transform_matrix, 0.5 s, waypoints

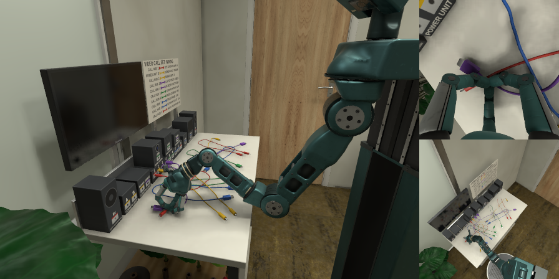R 581 -136 2, 35 5 -94, -93 -14 -35, 0, tips 0 -7 135, 7 4 137, -7 4 137. Base. Camera 465 579 535, -4 -94 -35, -100 5 -1
matrix: 0.149 -0.926 0.346 0.581 -0.989 -0.140 0.052 -0.136 0.001 -0.350 -0.937 0.002; gripper: 0.000; thumb: 0.000 -0.007 0.135; index: 0.007 0.004 0.137; middle: -0.007 0.004 0.137
base: 0.000 0.000 0.000

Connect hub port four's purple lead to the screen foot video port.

matrix: 0.144 -0.929 0.341 0.578 -0.990 -0.135 0.050 -0.134 0.000 -0.345 -0.939 0.009; gripper: 0.003; thumb: 0.000 0.003 0.128; index: -0.011 -0.007 0.121; middle: 0.012 -0.007 0.120
